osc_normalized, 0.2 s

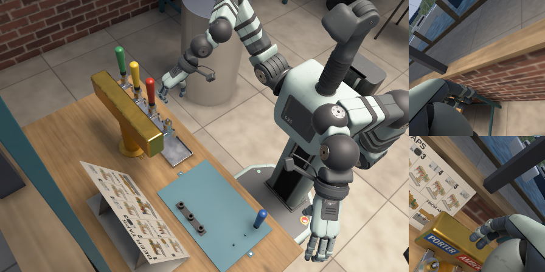R 449 -296 397, 0 -1 -100, 98 -22 0, 43, tips 13 12 105, 20 67 105, 5 68 105, -8 34 55. L 498 301 542, 1 0 -100, -66 -75 -1, 81, tips 13 10 103, 18 -89 104, 3 -89 105, -11 -90 102. Base. Camera 862 337 1237, -39 -43 -81, -80 60 7

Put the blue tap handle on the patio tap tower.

[-0.052, 0.260, -0.127, -0.001, -0.002, 0.169, -0.08, 0.000, 0.000, 0.000, 0.000, 0.000, 0.000, 0.000, 0.000, 0.000, 0.000, 0.000, 0.000, 0.000, 0.000, 0.000, 0.000, 0.000, 0.000, -1.00, 0.000, 0.000, 0.000, 0.000, 0.000, 0.000, 0.000, 0.000, 0.000, 0.000, 0.000, 0.000, 0.000, 0.000, 0.000]
